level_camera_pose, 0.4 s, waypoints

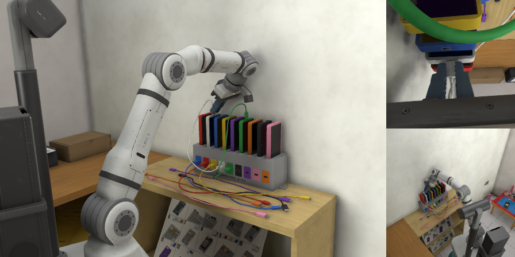R 72 290 1464, -43 77 47, -68 6 -73, 12. Camera 532, -1 24 97, 100 4 0
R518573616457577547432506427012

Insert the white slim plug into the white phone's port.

R518571616457578546432506427000
